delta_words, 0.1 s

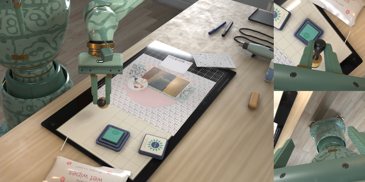R -352 413 728, 0 100 0, -99 0 -15, 110. L -77 553 615, 1 91 -42, -100 0 -3, 21. Camera 681, 2 65 76, 100 -3 0

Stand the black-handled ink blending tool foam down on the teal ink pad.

R right 0 tipaway 0 L right 10 up 8 near 12 tipnear 14 cw 2 close 21
